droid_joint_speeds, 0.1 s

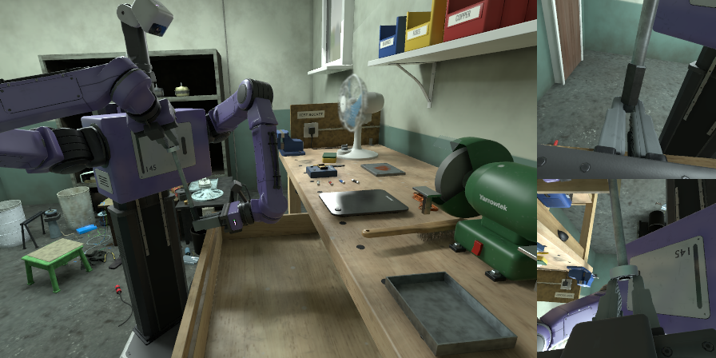R joints 119 61 87 125 5 -89 128, 277 -68 391, -46 61 -65, -66 -72 -21, 17. L joints 119 -8 18 97 83 -99 53, 319 -43 157, -71 -67 -18, -68 73 -4, 10. Torso joints 682. Camera 933 -440 501, -63 72 -30, 76 65 -4

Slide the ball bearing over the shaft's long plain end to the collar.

[-0.01, 0.00, -0.01, -0.01, -0.01, 0.00, -0.01, 0.82, 0.00, 0.00, 0.00, 0.00, 0.00, 0.00, 0.00, 1.00, 0.000]
